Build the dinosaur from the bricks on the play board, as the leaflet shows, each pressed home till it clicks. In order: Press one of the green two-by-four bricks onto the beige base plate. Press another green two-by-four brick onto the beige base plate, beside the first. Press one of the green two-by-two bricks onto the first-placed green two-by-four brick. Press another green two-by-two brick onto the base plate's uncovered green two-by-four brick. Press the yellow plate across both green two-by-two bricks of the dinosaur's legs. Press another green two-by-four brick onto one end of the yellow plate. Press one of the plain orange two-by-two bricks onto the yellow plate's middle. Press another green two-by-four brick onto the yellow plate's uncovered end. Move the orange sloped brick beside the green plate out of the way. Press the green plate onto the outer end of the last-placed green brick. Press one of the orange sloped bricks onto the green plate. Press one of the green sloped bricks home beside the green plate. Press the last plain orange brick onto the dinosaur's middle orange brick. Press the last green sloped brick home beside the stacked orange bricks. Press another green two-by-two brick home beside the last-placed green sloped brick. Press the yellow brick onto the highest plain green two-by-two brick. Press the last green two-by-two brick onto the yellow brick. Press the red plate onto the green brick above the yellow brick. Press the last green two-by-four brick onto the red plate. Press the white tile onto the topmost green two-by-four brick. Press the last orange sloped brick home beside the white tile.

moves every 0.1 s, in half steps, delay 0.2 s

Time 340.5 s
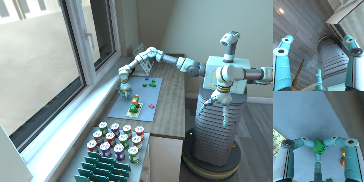C531 R468696564500600499488501599030t500481632i522510632m478510632e529610588 L603645427501600500411500545142t500582647i571459647m429459647e673594432

R556380347500536500500
R558410343500536500500
R557446345500536500500
R555472351499534502500
R546496375499528502500i485496492m515496492
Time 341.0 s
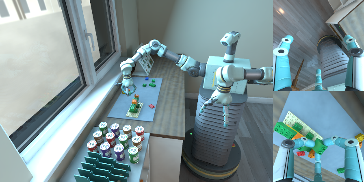C531 R477674537499600500510500599030t500481632i522510632m478510632e533593577 L603645427501600500411500545142t500582647i571459647m429459647e673594432

R539510402497522500500
R525524441
R515528469
R507524488
hold
